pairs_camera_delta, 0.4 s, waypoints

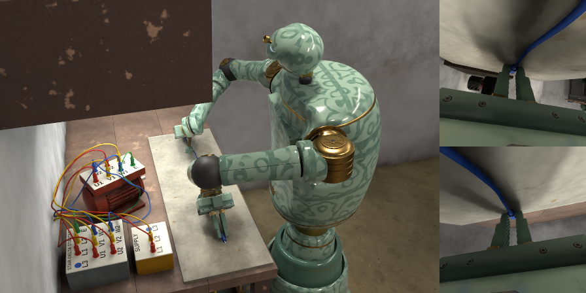R -147 -53 1849, -22 12 97, -96 17 -24, 12. L 8 272 1370, 25 94 -25, 95 -18 27, 12. Base. Camera 1020, 0 -83 -56

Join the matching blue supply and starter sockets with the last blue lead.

R: position x=+2 y=-3 z=-21 rotation rx=-4.5 ry=+1.6 rz=+4.0 grip=-12 | L: position x=-7 y=-14 z=-7 rotation rx=+3.0 ry=-3.3 rz=+1.3 grip=-12 | base forward=+0 left=+0 turn_left=+0.0
